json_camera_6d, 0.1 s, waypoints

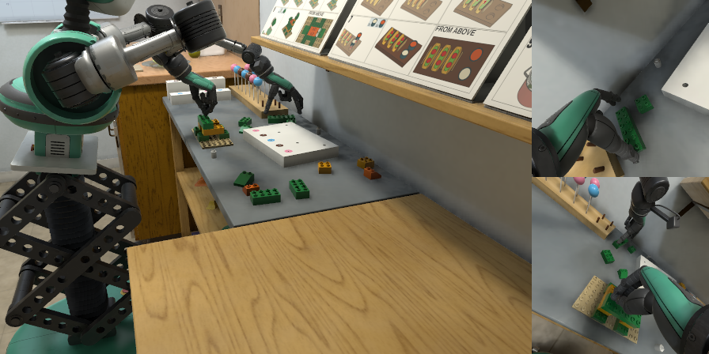R -196 -210 1388, 2 91 42, 94 -17 30, 0, tips 15 50 122, 25 48 124, 6 49 124, -10 40 61, -21 40 55. L 60 -232 1527, 1 92 39, -100 3 -4, 96, tips 15 12 123, 24 -106 124, 6 -106 125, -10 -41 66, -21 -39 60. Base. Camera 1267, -1 -91 -40
{"right": {"position": [-0.196, -0.210, 1.388], "rotation": [-0.345, -0.390, 0.854, 0.938, -0.167, 0.303], "gripper": 0.000, "thumb": [0.015, 0.050, 0.122], "index": [0.025, 0.048, 0.124], "middle": [0.006, 0.049, 0.124], "ring": [-0.010, 0.040, 0.061], "little": [-0.021, 0.040, 0.055]}, "left": {"position": [0.060, -0.232, 1.527], "rotation": [0.050, 0.392, -0.919, -0.999, 0.026, -0.043], "gripper": 0.096, "thumb": [0.015, 0.012, 0.123], "index": [0.024, -0.106, 0.124], "middle": [0.006, -0.106, 0.125], "ring": [-0.010, -0.041, 0.066], "little": [-0.021, -0.039, 0.060]}, "base": [0.000, 0.000, 0.000]}

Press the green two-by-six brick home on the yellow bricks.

{"right": {"position": [-0.199, -0.199, 1.391], "rotation": [-0.360, -0.378, 0.853, 0.933, -0.160, 0.322], "gripper": 0.000, "thumb": [0.019, 0.076, 0.107], "index": [0.019, 0.036, 0.118], "middle": [0.005, 0.035, 0.115], "ring": [-0.010, 0.040, 0.059], "little": [-0.021, 0.040, 0.053]}, "left": {"position": [0.060, -0.232, 1.528], "rotation": [0.049, 0.391, -0.919, -0.999, 0.025, -0.043], "gripper": 0.096, "thumb": [0.015, 0.012, 0.123], "index": [0.024, -0.106, 0.124], "middle": [0.006, -0.106, 0.125], "ring": [-0.010, -0.041, 0.066], "little": [-0.021, -0.039, 0.060]}, "base": [0.000, 0.001, 0.001]}
